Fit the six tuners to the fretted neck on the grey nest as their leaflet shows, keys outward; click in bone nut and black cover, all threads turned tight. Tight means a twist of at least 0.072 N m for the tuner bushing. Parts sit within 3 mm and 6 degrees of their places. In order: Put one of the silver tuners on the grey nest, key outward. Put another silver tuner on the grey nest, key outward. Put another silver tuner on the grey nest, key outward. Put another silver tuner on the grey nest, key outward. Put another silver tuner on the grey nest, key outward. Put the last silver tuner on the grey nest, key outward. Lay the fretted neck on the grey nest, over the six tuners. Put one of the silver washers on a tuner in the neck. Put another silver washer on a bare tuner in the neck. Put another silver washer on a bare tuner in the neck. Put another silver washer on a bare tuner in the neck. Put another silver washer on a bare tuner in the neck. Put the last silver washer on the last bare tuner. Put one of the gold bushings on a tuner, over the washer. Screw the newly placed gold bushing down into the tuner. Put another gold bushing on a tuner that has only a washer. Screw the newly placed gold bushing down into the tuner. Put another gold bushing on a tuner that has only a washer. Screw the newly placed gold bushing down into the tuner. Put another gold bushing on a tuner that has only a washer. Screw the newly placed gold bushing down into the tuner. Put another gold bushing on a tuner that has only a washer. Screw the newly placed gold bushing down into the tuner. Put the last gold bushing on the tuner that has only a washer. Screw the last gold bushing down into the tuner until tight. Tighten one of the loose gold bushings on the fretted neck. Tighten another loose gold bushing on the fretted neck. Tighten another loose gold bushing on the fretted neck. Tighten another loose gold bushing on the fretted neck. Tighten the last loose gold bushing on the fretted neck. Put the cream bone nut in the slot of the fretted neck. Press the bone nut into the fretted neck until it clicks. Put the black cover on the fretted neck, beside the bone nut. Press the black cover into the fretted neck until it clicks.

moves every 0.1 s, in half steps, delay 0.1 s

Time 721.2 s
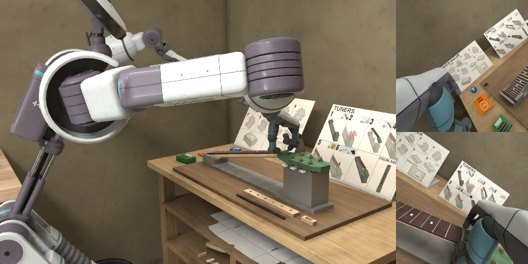C513 R571597589503600503587496549021t524529633i525586635m509555584e539516462 L478552721500600500407500464042t522484647i521399648m509445593e343530716

Rt501502500i501496499
R500498500
hold
hold
hold
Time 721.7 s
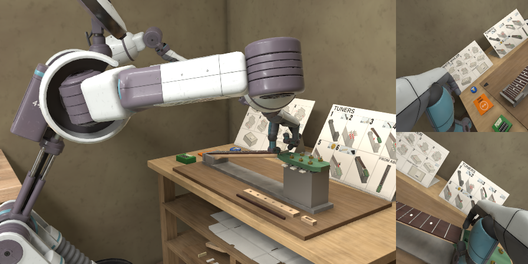C513 R571596589503600503587496549021t524529634i526586636m509555584e539516462 L478552721500600500407500464042t522484647i521399648m509445593e343530716

hold
R498498502
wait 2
Rt500502499i500497499 L504492500t501498497i501502497
Rt500501500i500499500 L510488501t502495491i502505491
R498498500500502500500t500499500i500501500 L522508500t502492487i503508487
L536536499500498498500t501491490i502509491
